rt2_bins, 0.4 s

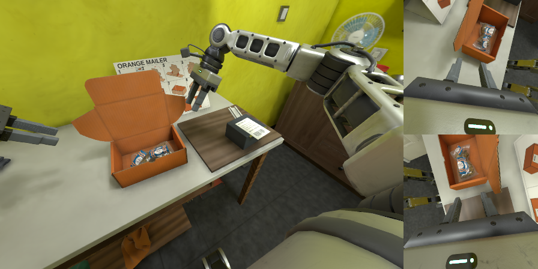R 522 -196 197, -1 50 -87, 100 -1 -1, 46. L 526 198 200, 14 -65 -74, -97 -23 2, 40. Base. Head -26 42. Camera 115 -36 446, 67 -32 -67, -43 -90 0

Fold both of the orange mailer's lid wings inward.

0 164 116 139 172 125 131 149 158 121 137 123 124 89 162 128 128 128 128 128
